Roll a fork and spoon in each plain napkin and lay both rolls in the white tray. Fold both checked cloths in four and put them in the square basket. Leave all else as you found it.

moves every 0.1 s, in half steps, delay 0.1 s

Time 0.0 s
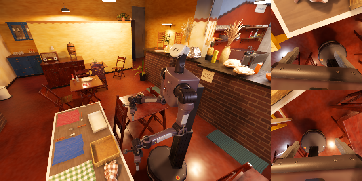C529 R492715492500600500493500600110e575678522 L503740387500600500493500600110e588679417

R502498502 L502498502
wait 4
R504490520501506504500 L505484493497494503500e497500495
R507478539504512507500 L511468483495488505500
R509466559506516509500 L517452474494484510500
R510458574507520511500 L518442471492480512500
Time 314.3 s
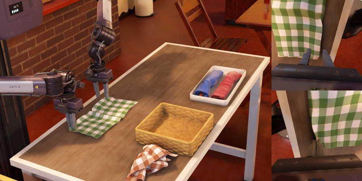C527 R418728617503600498588496452002e338663594 L445722670505600497410506544036e451621740

hold
L498498499
hold
L498500499
L498504499
L496510500
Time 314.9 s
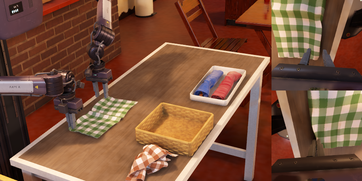C527 R418728617503600498588496452002e338663594 L445722670505600497410506544036e451621740

L496516500
L496518500
L496516500
L496514500
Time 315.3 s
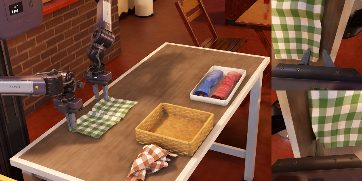C527 R418728617503600498588496452002e338663594 L444725670505600497410505544036e451622739

L496512499
L498508499
L498504499
L497504501
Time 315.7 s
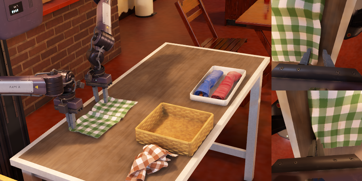C527 R418728617503600498588496452002e338663594 L444728670505600497411506544036e450623739

hold
hold
L497504501500500500495
hold
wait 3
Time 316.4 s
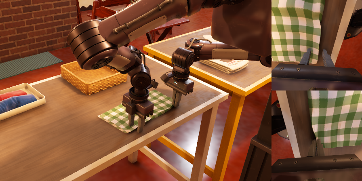C530 R548666511498600503431496573002e631601508 L507666469497600504571505430035e479561406

hold
L498504502500500502495
L496504504
L496502506500500500495
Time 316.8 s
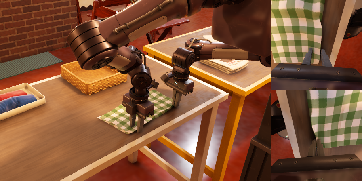C530 R548666511498600503431496573002e631601508 L507666469497600504571505430026e479561406

L496502506
L498502504500500500495
L498504504
L498504504500500500495
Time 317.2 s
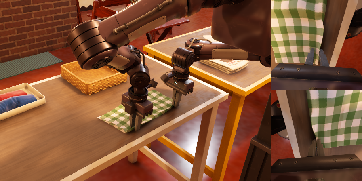C530 R548666511498600503431496573002e631601508 L506666470497600504571505430016e479561407

L498504504
L498504504500500500497
L496504506
L496504506500500500497
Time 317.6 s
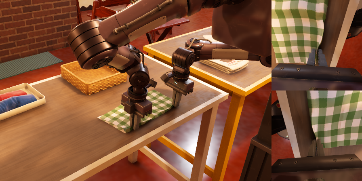C530 R548666511498600503431496573002e631601508 L505666470497600504571505430009e479561407

L496504506
L498504504500500500497
hold
hold
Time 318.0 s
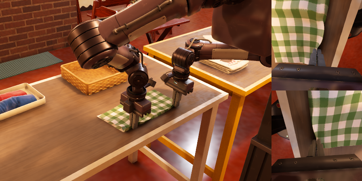C530 R548666511498600503431496573002e631601508 L505666471497600504571505430002e479561407

hold
hold
L500504500500500502504
hold
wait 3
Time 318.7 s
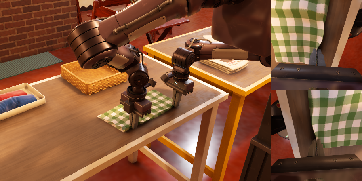C530 R548666511498600503431496573002e631601508 L504666471496600504571505430002e479561407

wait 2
Re512498490
Re521500479
Re521500481
Re519500485
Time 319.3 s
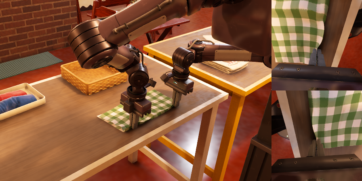C530 R548666511498600503431496573002e633601505 L504666471496600504571505430002e479561408

Re516500487
hold
Re512498488
hold
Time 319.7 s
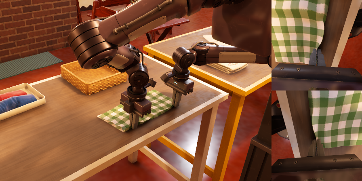C530 R548666511498600503431496573002e636601502 L504666471496600504571505430002e479561408

Re510500488
hold
hold
R504500500 L500498500
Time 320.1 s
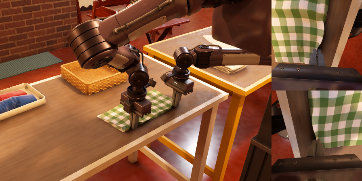C530 R548666511498600503431496573002e638601500 L504666471496600504571505430002e479561408

R506492500 L500490500500502500500
R506482500500502502500 L500480500500504500500
R504472500 L502472498500506500500
R506466500502502502500 L504466496
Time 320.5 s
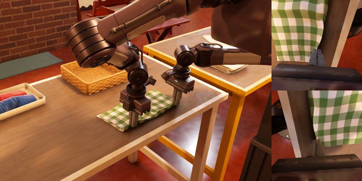C530 R548663511497600503432496573002e639601499 L504663471497600504569505428002e478560407

R506464498 L504462496500504500500
R506460496e506498502 L504458496
R504454496502502502500e506498506 L504454496502502502500
R506452494e506498506 L506452496
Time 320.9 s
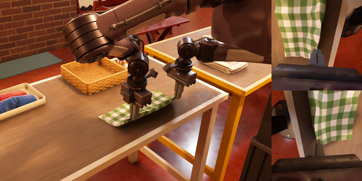C530 R549656511496600504433495574002e641600499 L504656471497600504567505426002e477557405

R508450496 L506452494500500502500
R508450494 L506450494500500502500
R506450494502500502500 L508450494502500502500
R506452494 L508452494
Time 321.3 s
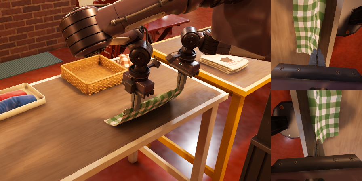C530 R550644510495600505433493574002e643600500 L505644469495600506567508426002e476553403

R510454494502498502500 L508452494
R512456490502500502500 L512454490502500502500
R514458486504500502500 L514458488504500504500
R517460485504500504500 L517462485504500504500
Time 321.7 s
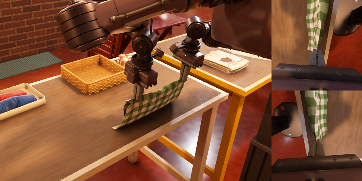C530 R552635509494600507433491574002e644600501 L507634468494600507567509426002e476549401

R517462483504500504500 L517462483504500504500
R515470484504500502500 L516470487e496482496
R510480490502500502500 L512478490502500502500e496484500
R508490496 Le498492502
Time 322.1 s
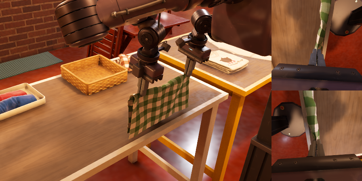C530 R555626505491599510433486573002e646599505 L510626464491599510567513427002e475545398

L504496498
R502498500
hold
hold
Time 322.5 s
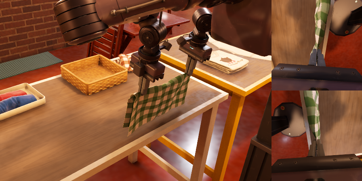C530 R555625504491599510433486573002e646599505 L510625464491599510567514427002e475544398

hold
hold
hold
hold
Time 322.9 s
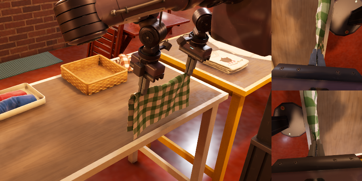C530 R555625504491599510433486573002e646599505 L510625464491599510567514427002e475544398

hold
hold
hold
hold
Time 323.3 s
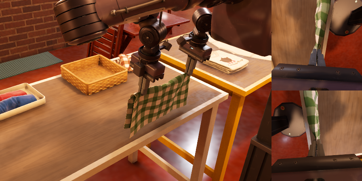C530 R555625504491599510433486573002e646599505 L510625464491599510567514427002e475544398

hold
hold
hold
hold
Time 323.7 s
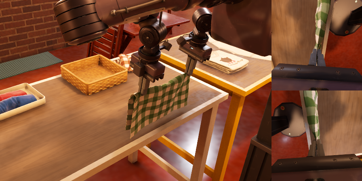C530 R555625504491599510433486573002e646599505 L510625464491599510567514427002e475544398

hold
hold
hold
hold
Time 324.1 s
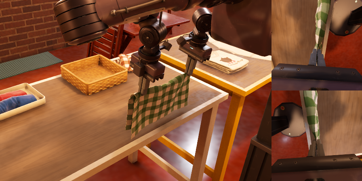C530 R555625504491599510433486573002e646599505 L510625464491599510567514427002e475544398

hold
hold
hold
hold
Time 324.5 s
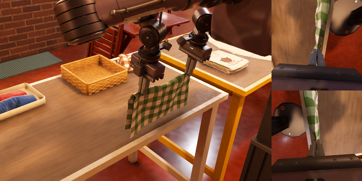C530 R555625504491599510433486573002e646599505 L510625464491599510567514427002e475544398

Re498500512
Re497496532
Re492494548
Re488492554
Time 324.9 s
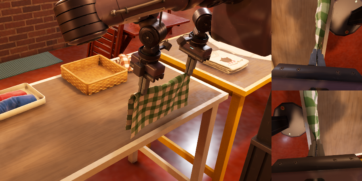C530 R555625504491599510433486573002e646599508 L510625464491599511567514427002e475544398

Re484492555
Re480490553
Re476488551
Re474486549
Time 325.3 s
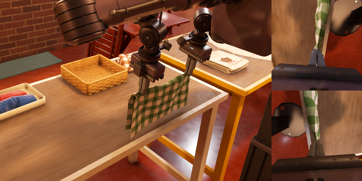C530 R555625504491599510433486573002e643596521 L510625464491599510567514427002e475544398

Re470484549
Re466484547
Re462482547
Re460478545
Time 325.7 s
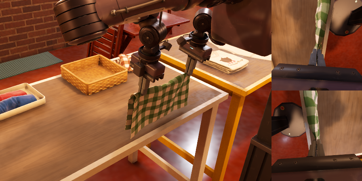C530 R555625504491599510433486573002e637593532 L510625464491599510567514427002e475544398

Re457476543
Re461478537
hold
hold
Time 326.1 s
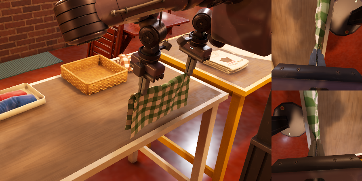C530 R555625505490599510433486573002e628588541 L510625464491599510567514427002e475544398

hold
hold
hold
Re517510483
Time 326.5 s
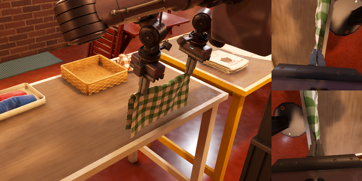C530 R555625504491599510433486573002e628588542 L510625464491599510567514427002e475544398

Re535522465
Re541526457
Re540524455
Re536520453
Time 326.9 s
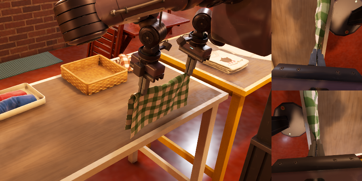C530 R555625504491599510433487573002e633591536 L510625464491599510567514427002e475544398

Re534518451
Re530516451
Re526514451
Re522514449
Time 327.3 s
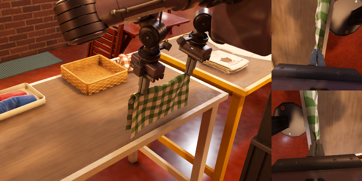C530 R555625504491599510433487573002e641595525 L510625464491599510567514427002e475544398

Re520512447
Re516510447
R502500500e510508450 L502500500
R498504504e503506464 L498504504
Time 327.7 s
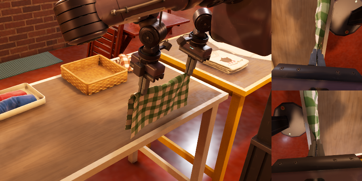C530 R555625504491599510433487573002e645598514 L510625464491599510567514427002e475544398

R494510510e499504478 L494510510
R490516514e492504488 L490514514
R487518518e490504492 L487516518
R483518519e486504494 L483518521
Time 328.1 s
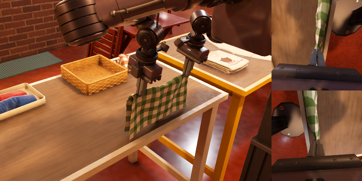C530 R553628507491599510433487573002e645599508 L508628466491599510567514427002e475545399

R481516521e484504493 L481518521
R483516523e482504493 L481516521
R481516523e482504493 L481514523
R481516523e480504493 L481514525
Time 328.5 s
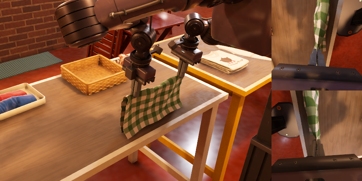C530 R548632512491599510433487573002e642600507 L504632471491599510567514427002e475547401

R481516525e480504493 L481516525
R479518523e478504495 L481518523
R479520523e478504495 L481518523
R481522523 L481522523
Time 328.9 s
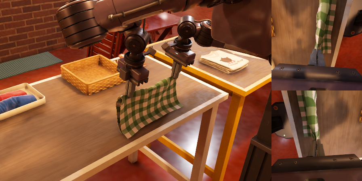C530 R543636517491599510433487573002e638600505 L499636477491599510567514427002e474549405

R481526523500500500500 L481526523498500500500
R481528523498500498500 L481528523498500498500
R481530523498500498500 L481528523498500498500
R481530523498500498500 L481530523498500498500
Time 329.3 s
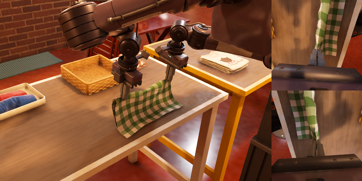C530 R539642522492599509433488573002e633601504 L494642481492599509567512427002e474552409

R481530523498500498500 L481530521498500498500
R481530523498500498500 L481530521498500498500
R481530521498500500500 L481530523498500498500
R481530521496500500500 L481530521496500498500
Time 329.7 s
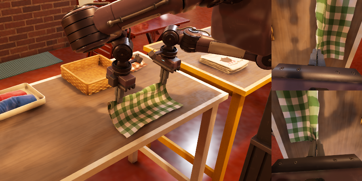C530 R534649527494600507433491574002e626601503 L490649487494600507567510426002e475555414

R483528523496500498500 L483528521496500498500
R485524520496500496500 L485522520496500496500
R487520518494500494500 L485520518494500494500
R487518518492500492500 L487518516492500494500
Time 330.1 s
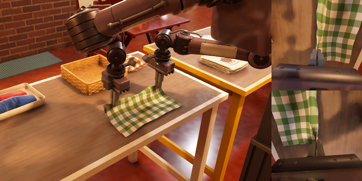C530 R530656532497600504433495574002e619601503 L485656492497600504567504426002e475558421

R487518516490500492500 L487516516490500494500
R487516516490500492500 L487516516490500492500
R490514514492500494500 L489514516492500492500
R492512510494500496500 L492510510494500496500
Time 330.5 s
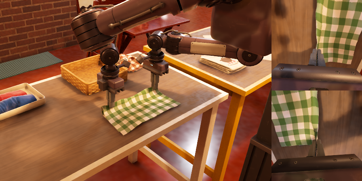C530 R526660536503600496433505574002e610599504 L482660496504600497567495426002e477560429

R496508506496500496500 L496506506494500498500
hold
hold
hold
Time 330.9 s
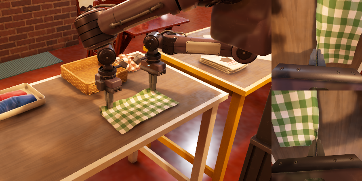C530 R525662537506600494433509573002e605598505 L480662497506600493567491426002e478561434

hold
hold
R502498502
hold
R504498502
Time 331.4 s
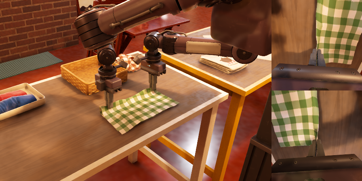C530 R525662537506600494433508574002e605598505 L480662497506600494567491426002e478561434

hold
hold
hold
R498506502504500504500 L498506504504500502500
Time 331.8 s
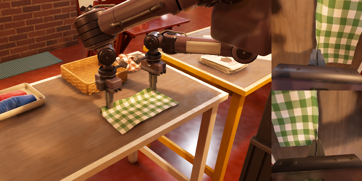C530 R525662538506600494433508574002e605598505 L480662497506600494567492426002e478561434

R496512506506500506500 L496512506508500506500
R496514508508500508500 L496514506508500508500
R496512508508500508500 L496512506508500508500
R500512504 L498510502
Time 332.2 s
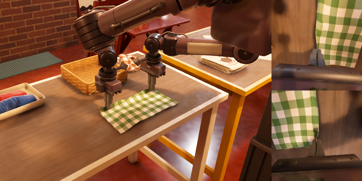C530 R524664539501600499432501574002e607598506 L479664498501600499567498426002e478562433

hold
hold
hold
R504500500502500502511 L502498500502500502511
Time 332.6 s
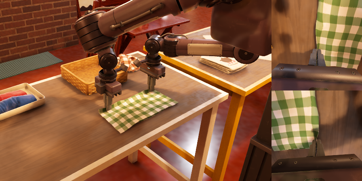C530 R523665539500600500432501574002e607598506 L479665499500600500567500426002e478563432

R502502502504500504500 L500500502504500504500
hold
hold
hold
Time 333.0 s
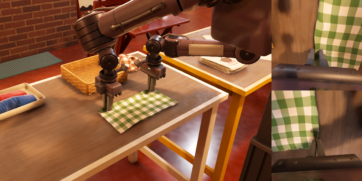C530 R523665540499600501432498574011e608598506 L478665499499600501567502426013e478563431

hold
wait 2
R502502500 L502500500
R502502500502500502500
R500502502 L500502502502500502500
